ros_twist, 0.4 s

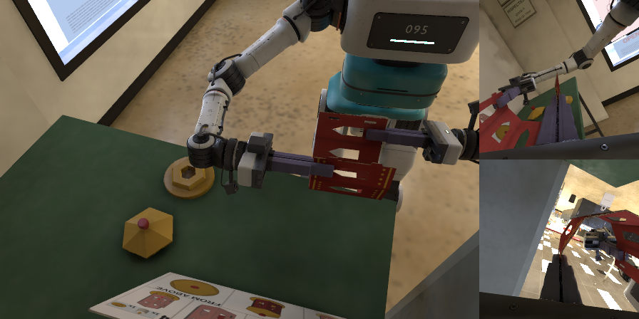R 540 -168 230, 0 100 0, -97 0 -24, 1. L 384 -72 183, 0 -100 -1, -93 0 -37, 1. Base. Camera 950 -211 755, -59 -20 -78, -23 97 -6

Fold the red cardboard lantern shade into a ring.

right_twist: {linear: {x: -0.077, y: -0.001, z: -0.039}, angular: {x: 0.01, y: -1.55, z: -0.01}}
right_gripper: {position: 0.000}
left_twist: {linear: {x: 0.084, y: 0.000, z: 0.016}, angular: {x: -0.01, y: 1.56, z: 0.01}}
left_gripper: {position: 0.000}
cmd_vel: {linear: {x: 0.000, y: 0.000}, angular: {z: 0.000}}
